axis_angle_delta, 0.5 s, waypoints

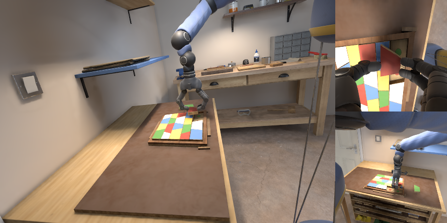R 527 -460 70, 0 -1 -100, -94 35 -1, 43, tips 0 -35 159, 15 30 160, -15 30 160. Base. Camera 718 420 388, -6 -94 -32, -98 11 -16

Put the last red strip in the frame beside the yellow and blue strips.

position: -0.6 5.5 -0.4; rotation: 0.17 -0.05 0.98 2.1; gripper: 2.8; thumb: 0.0 0.5 -0.2; index: 0.0 -0.5 -0.2; middle: 0.0 -0.3 -0.1
base: 0.0 0.0 0.0
